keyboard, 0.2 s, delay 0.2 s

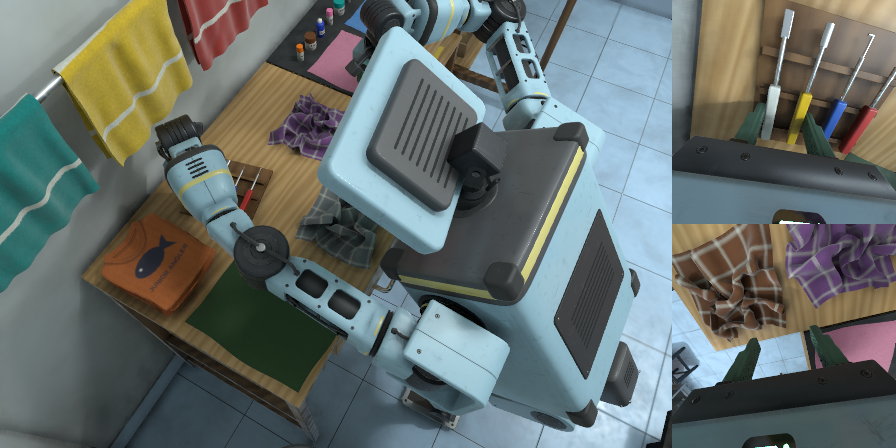R 82 901 850, 1 100 0, -86 1 51, 70. L -324 985 623, -1 100 1, 95 1 -30, 51. Base. Camera 1811, -1 88 48, 100 2 0

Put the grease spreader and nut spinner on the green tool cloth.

L> x11
